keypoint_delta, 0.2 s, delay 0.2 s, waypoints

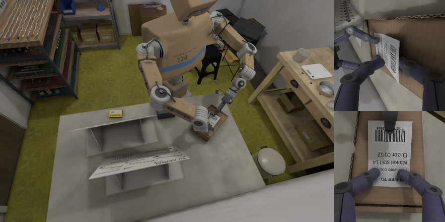R 299 894 453, 40 81 42, 74 -1 -67, 28, tips 0 -23 147, 0 21 146. L 353 875 516, -51 64 -57, 44 77 46, 19, tips 0 20 146, 0 -15 146. Base. Camera 973, 5 85 52, 100 -6 0

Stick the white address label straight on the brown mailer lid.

R499507500490502507506502493t500500499i500511503 L511499514500498498504506502t500497500i500500500 B500500500
